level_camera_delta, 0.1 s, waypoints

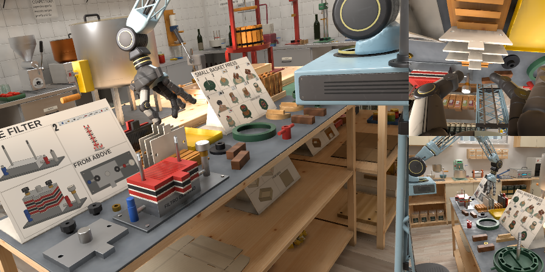R -173 293 1207, 27 94 -22, 63 0 78, 58, tips 0 -42 175, 30 125 157, 0 39 178, -30 123 159. Base. Camera 472, -4 30 95, 99 13 0

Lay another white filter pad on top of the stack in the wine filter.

R496532496500501501476t500513500i500500501m500487500r500502498 B500500500
